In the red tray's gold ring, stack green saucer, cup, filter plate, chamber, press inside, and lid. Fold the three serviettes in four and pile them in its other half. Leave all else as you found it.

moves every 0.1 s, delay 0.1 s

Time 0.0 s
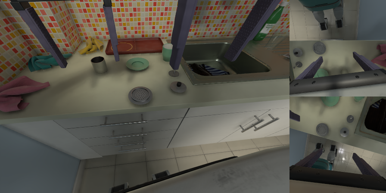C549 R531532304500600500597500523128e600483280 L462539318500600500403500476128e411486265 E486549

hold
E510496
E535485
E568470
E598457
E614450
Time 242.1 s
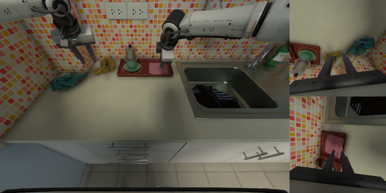C549 R523583386500585552500552415025e576513299 L429570373485590541406500466040e392513286 E500549

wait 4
R499500500
hold
hold
hold
L499500500500498499496
L497501499499495499500
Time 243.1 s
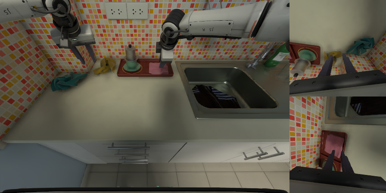C549 R523583386500585552500552415025e576513299 L429570373485590541406500466040e392513286 E500549

L496502498498492499500
L495502498498490498500
L493502498498487497500
L492502497498484497500
L492503497498484497500
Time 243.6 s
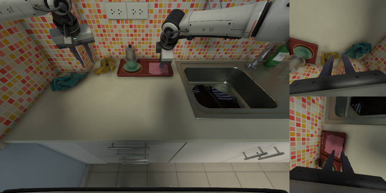C549 R523583386500585552500552415025e576513299 L426571372482592535413502451036e394513288 E500549

L492503497498484497500
L491503496497484497500
L492503496497484497500
L493503497498484498500
L493502497498484498500
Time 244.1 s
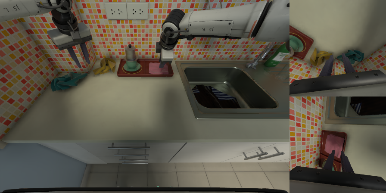C549 R523583386500585552500552415025e576513299 L422573370478595524433504426036e397513290 E500549

L492502497497484497500
L492502497497484497500
L493503497498484497500e506498503
L493503496498484497500
L493502497498484497500
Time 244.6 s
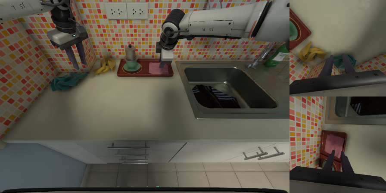C549 R523583386500585552500552415025e576513299 L418574368478597513459502409036e400514292 E500549

L493503497498484497500
L493503497498484497500
L493504498499484497500
L493505499500484498500
L492506499500484498500
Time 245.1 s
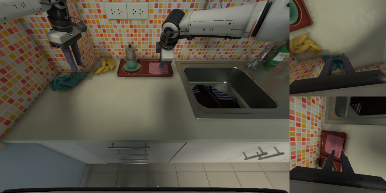C549 R523583386500585552500552415025e576513299 L414576367481598503489501401036e402515294 E500549

L492507499501484497500
L493508500501484497500
L492507501501484498500
L492507501502484498500
L492508500502484497500
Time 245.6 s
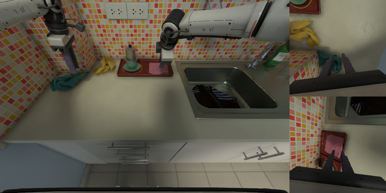C549 R523583386500585552500552415025e576513299 L409580367486599498521501402036e402518295 E500549

L492508499501484497500
L493507500501484498500
L493507501502484498500
L493507501502484497500
L492507500501484497500
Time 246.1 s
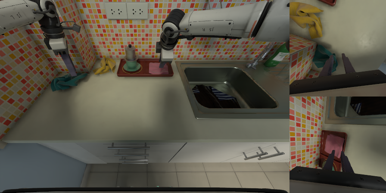C549 R523583386500585552500552415025e576513299 L405584367491600498550503413036e400521294 E500549

L492507500501484498500
L493507501501484498500
L493507501501484497500
L492508501502484497500
L493507501502486498500
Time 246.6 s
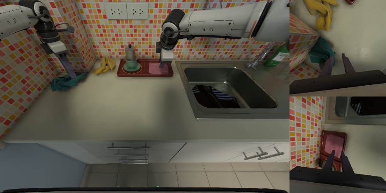C549 R523583386500585552500552415025e576513299 L401588367497600498574501433036e398523294 E500549

L494505500501488499500
L496503500500491499500
L498502500500495499500
hold
L500501500500499500500
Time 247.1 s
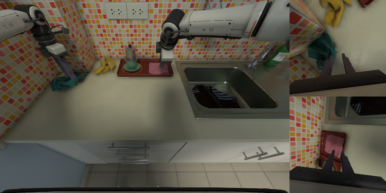C549 R523583386500585552500552415025e576513299 L398590367500600499586499450036e396525293 E500549

hold
hold
hold
L499502501
L497506502
L495511502
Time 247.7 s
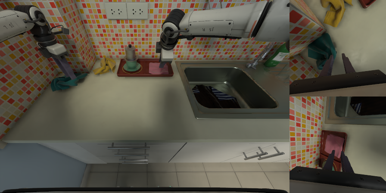C549 R523583386500585552500552415025e576513299 L398591367500600499587499450036e396525293 E500549

L495514502
L496516502
L498517502
L499516501
L499516500
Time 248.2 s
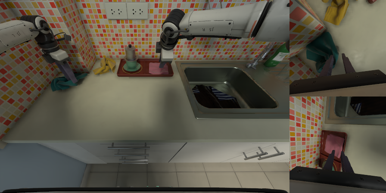C549 R523583386500585552500552415025e576513299 L396599368500600499587499450036e397529294 E500549

L499512500
L500507500
L500503500
L500501500
hold
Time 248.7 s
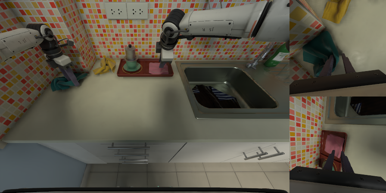C549 R523583386500585552500552415025e576513299 L396604368500600499587499450036e397532294 E500549

hold
L500500500501500500495
hold
hold
hold
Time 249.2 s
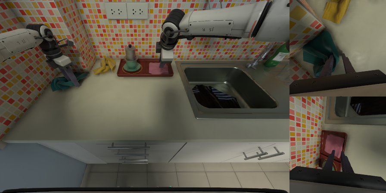C549 R523583386500585552500552415025e576513299 L396604368500600500587500450036e396532293 E500549

L500500500499500500495
hold
L501500500500500500495
hold
L499499500500500500495
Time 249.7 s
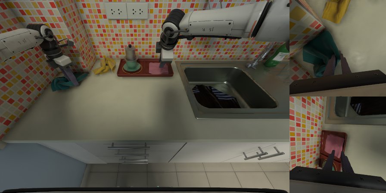C549 R523583386500585552500552415025e576513299 L396604368500600499587499450021e397532294 E500549

L500500500
L501500500500500500495
hold
L499500500500500500497
hold
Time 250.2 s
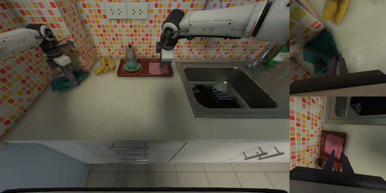C549 R523583386500585552500552415025e576513299 L396604368500600499587499450005e397532294 E500549

L500500500500500500497
hold
L500500500
hold
hold
L500500500500500500505
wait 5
R501499499499500500507 L501497499500501500504
R501498497 L502493498
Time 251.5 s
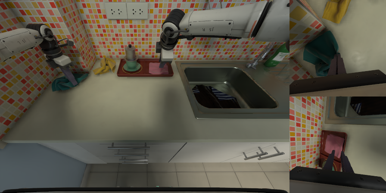C549 R523583386500585552500552415025e576513299 L396604368500600499587499450002e397532294 E500549

R502497495 L503488497500502500500
R503497494499500500500 L504483496500503500500
R504496492498500500500 L505477495500503500500
R505494490497500500500 L507472493500504500500
R505493488496500501500 L509468492500505499500e495481493
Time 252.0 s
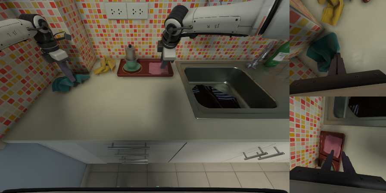C549 R524581383500587550500550413032e578512298 L398595366500600500584500446002e394528292 E500549

R506493487496501503500 L511466492500506499500
R506494487495501504500 L514466491500507500500
R507496488494501506500 L516467492500507501500
R507496488493501508500 L518468492500507500500
R507496488492501509500 L520468492501508500500
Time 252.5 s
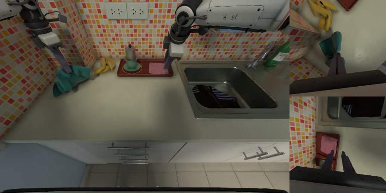C549 R528578376494591542494541409032e585510296 L405576362500600501577501436002e392518288 E500549

R507497488491501510500 L521469493502508500500
R507497488491502511500 L522470493501508500500
R508497489491502512500 L523470493501509500500
R508496489491502512500 L523470493501509500500
R508496489491502512500 L523470492502509500500
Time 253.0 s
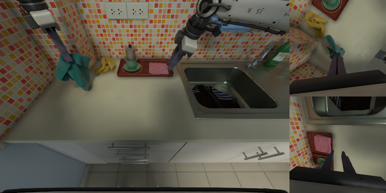C549 R532576369475593527485524404032e594514292 L417559358500600504566503425002e393510286 E500549

R507496489491502512500 L523471493502509500500
R507497489492502511500 L524471494502508500500
R506497490493501511500 L526473495502508499500
R505498490495501511500 L528476495502509498500
R504499491496501510500 L530479497502509498500
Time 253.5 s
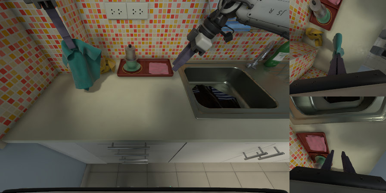C549 R536574363456588514478505402032e602520289 L431543354502600508552506415002e398503286 E500549

R503500491498500510500 L533481498503508498500e513488501
R503501492500500510500 L534483499504508497500
R502501492501500510500 L536484500504508496500
R501502492502500510500 L537485500504508495500
R501502492502500510500 L537486501504508495500
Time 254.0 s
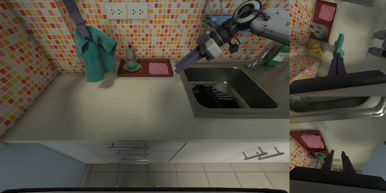C549 R537574359440578514478500403032e611526283 L450533353509599514539509408002e405498287 E500549

R502501492502500510500 L538486500504508495500
R502502492502500510500 L538486500504508496500
R501502492502500510500 L537486501504508496500
R502501492502500510500 L537486501504508496500
R502501493502500510500 L537486500504508495500
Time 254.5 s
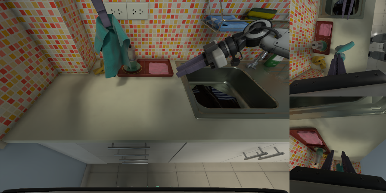C549 R538575354426565517477500403032e619533275 L471525353519596519525514404002e414495289 E500549

R501502493502500509500 L535487500504507496500
R501501493502500508500 L531488500503506496500
R502500494501500506500 L525490500503505497500
R501500496501500505500 L520492500502504498500
R500501497501499504500 L513495501502503498500
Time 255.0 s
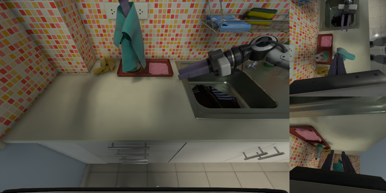C549 R539575351417553520477500403032e624539269 L488519353528594522515518403002e423493291 E500549

L509497500
R500500499500500501500 L504499500501501499500
hold
hold
hold
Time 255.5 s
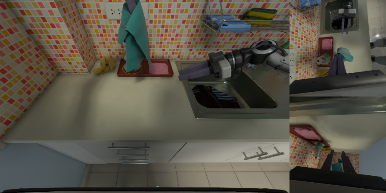C549 R539575350415550519478500403032e625540267 L491518353530593523512520403002e425493291 E500549

hold
E500497
E503480
E507455
E511436
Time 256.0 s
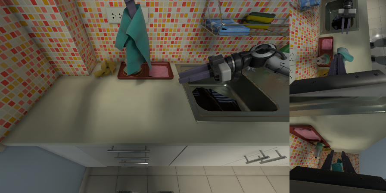C546 R540576349416550520477500403032e625541266 L492519352530593522512520403002e426493291 E500546

E511437
E507457
hold
hold
hold
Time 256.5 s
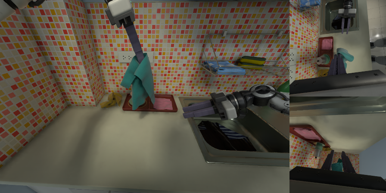C532 R544581345417550524473500404032e626546258 L497523350531593521508520402002e428498292 E503532

hold
hold
hold
hold
hold
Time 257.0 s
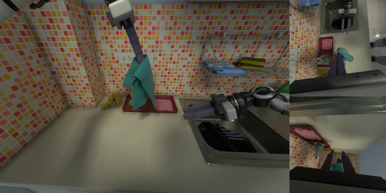C531 R545581345417550524473500404032e626546258 L497523350531593521508520402002e428498292 E503531

hold
hold
hold
hold
hold
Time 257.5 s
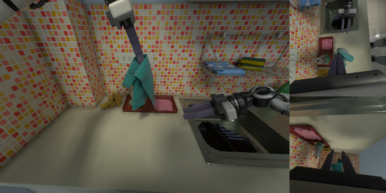C531 R545581345417550524473500404032e626546258 L497523350531593521508520402002e428498292 E503531

hold
hold
hold
hold
hold
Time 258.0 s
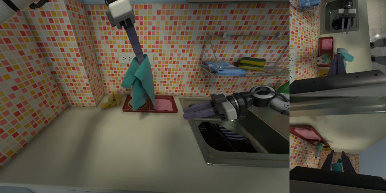C531 R545581345417550524473500404032e626546258 L497523350531593521508520402002e428498292 E503531

hold
hold
hold
hold
hold
